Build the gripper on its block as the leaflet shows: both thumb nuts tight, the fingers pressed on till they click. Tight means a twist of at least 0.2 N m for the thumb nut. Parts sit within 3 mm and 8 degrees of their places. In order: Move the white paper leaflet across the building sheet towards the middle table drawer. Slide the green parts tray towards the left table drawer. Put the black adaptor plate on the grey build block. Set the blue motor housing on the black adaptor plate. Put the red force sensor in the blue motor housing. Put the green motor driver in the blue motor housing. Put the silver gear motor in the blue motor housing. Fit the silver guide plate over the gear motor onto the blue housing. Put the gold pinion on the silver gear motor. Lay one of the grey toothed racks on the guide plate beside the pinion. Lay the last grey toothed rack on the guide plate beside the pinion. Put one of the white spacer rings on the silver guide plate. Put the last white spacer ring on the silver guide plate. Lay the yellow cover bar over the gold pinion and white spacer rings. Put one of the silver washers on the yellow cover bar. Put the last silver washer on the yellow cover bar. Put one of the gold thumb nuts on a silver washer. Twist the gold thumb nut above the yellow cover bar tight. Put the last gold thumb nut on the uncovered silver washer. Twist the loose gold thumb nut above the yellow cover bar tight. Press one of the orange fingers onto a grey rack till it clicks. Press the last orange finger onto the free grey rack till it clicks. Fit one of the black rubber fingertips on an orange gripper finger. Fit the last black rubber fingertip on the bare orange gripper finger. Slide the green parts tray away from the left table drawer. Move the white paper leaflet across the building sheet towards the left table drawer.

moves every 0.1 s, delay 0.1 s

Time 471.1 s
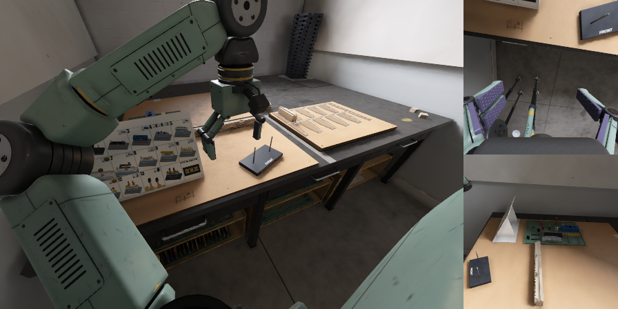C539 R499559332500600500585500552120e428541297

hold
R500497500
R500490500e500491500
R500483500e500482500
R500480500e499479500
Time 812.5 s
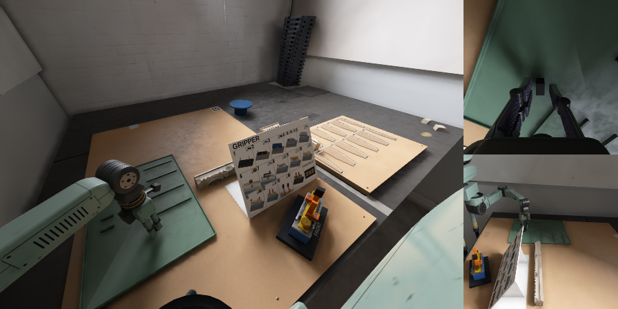C539 R428637321500600500410500543032e400574235

R500505500
R500502500
hold
R500500500500500500475
hold
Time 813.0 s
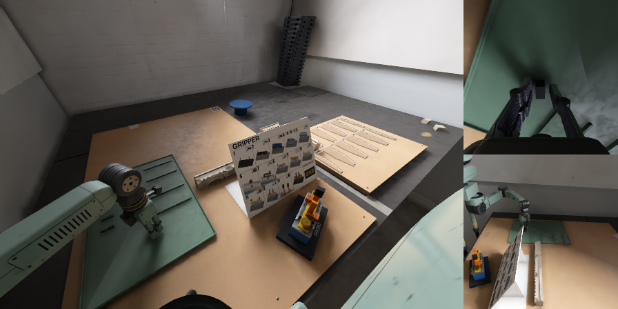C539 R428639321500600500410500543032e399576235

hold
hold
hold
hold
hold
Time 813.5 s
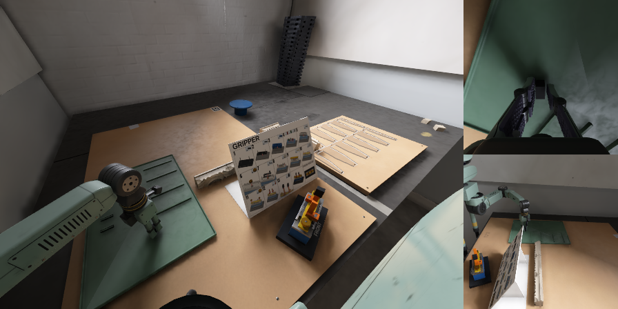C539 R428639321500600500410500543018e399576235

hold
hold
hold
hold
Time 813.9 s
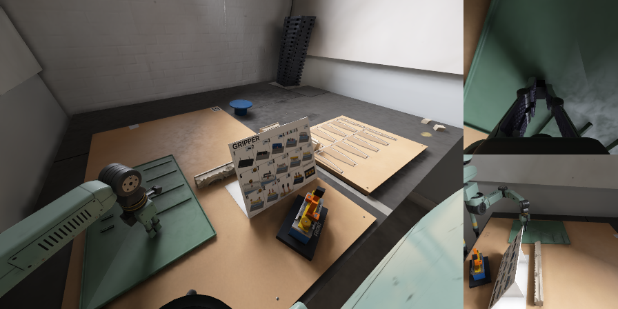C539 R428639321500600500410500543015e399576235

hold
R500491500
R502480500500499500500
R510472500500497500500
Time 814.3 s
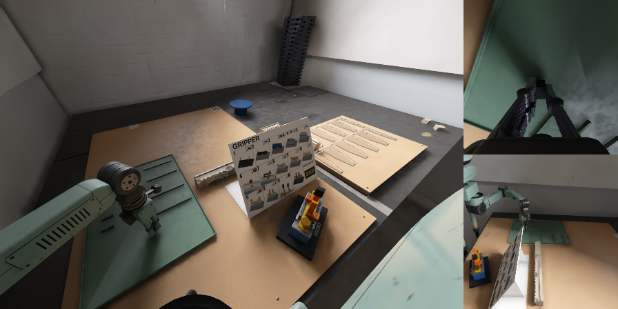C539 R428636321500600500410500543015e400575235

R521469500500494500500
R535473501500490500500
R546478501500486499500
R551481501499485499500
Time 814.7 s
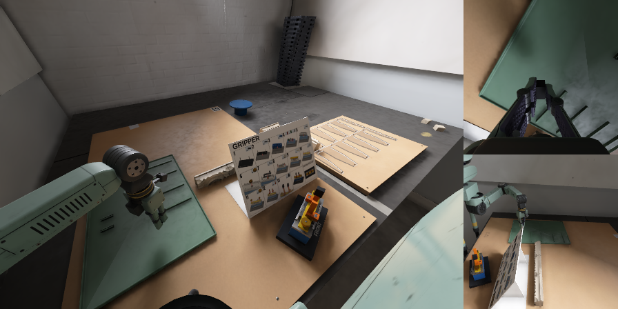C539 R440624322499600501405499532015e400567239

R551483501499485499500
R553483501500484499500
R553483501500484499500e509478535
R553484502500484499500e508491543
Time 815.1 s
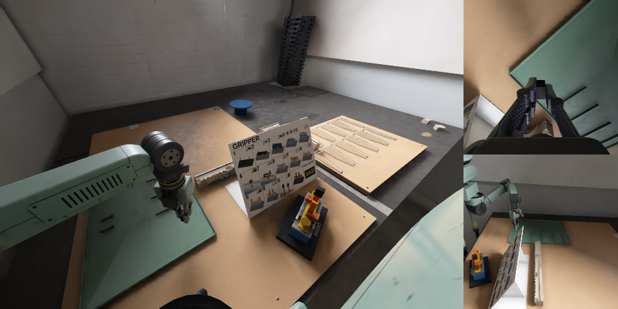C539 R463616322499600500400499509015e403556251

R552485502500484499500e509500548
R552486501500484499500e514497549
R553486501500484499500e520493551
R552486501500485499500e525493551
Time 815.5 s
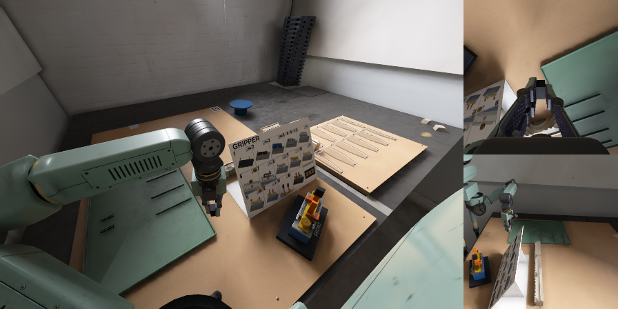C539 R486609323499600501401499485015e408552272

R553487501500484499500e529497553
R552488501500484499500e532499551
R553488501500484499500e538498550
R552489502500484500500e541499547
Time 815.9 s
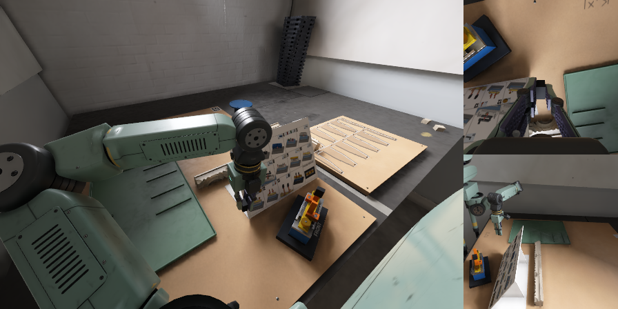C539 R509603323500600500408500461015e421550295

R554489502500484499500e546501545
R554489501500484499500e548498538
R553489501500484499500e550498533
R553489501500484499500e551497528
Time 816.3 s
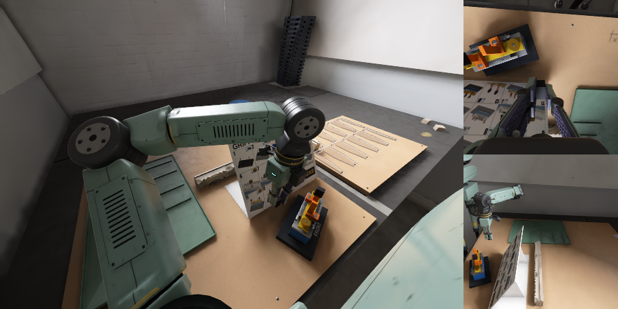C539 R533598324499600500420499440015e441549314

R551490501500484500500e550492520
R545493501501486500500e544499517
R539497501501489499500e538503514
R526502501501493499500e524502508
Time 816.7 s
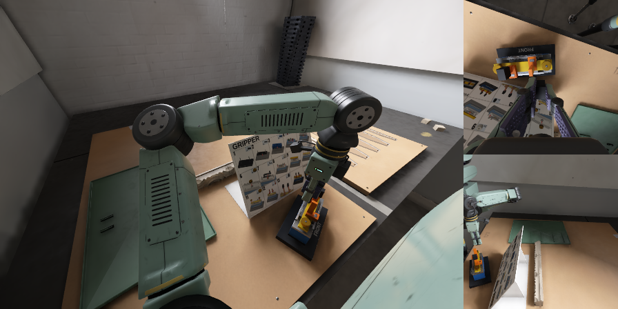C539 R554595324499600500435499424015e463547325

R513504500501496499500
R505503500500498499500
hold
R500500501
